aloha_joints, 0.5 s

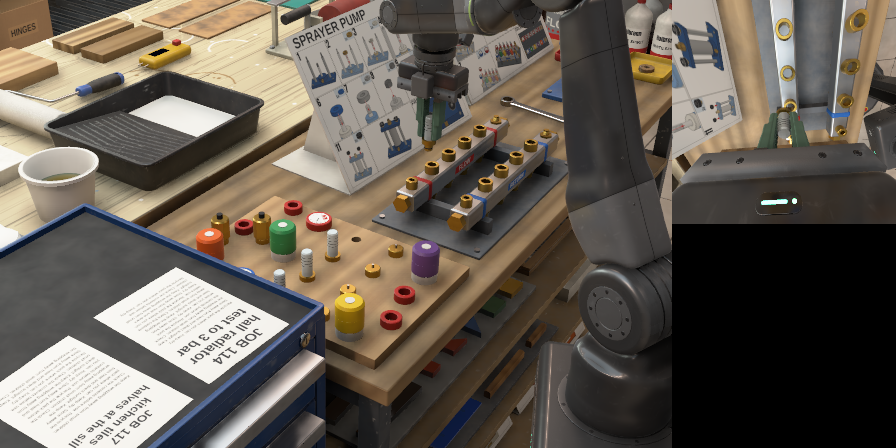R joints 43 32 74 0 73 -111, 394 -402 141, 0 1 -100, -92 38 0, 16. Torso joints 408. Base. Camera 230 1045 846, 19 -83 -53, -97 -22 0
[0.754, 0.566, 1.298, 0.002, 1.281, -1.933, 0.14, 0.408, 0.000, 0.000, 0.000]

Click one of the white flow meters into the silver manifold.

[0.966, 0.697, 1.052, -0.004, 1.394, -2.143, 0.08, 0.408, 0.000, 0.000, 0.000]
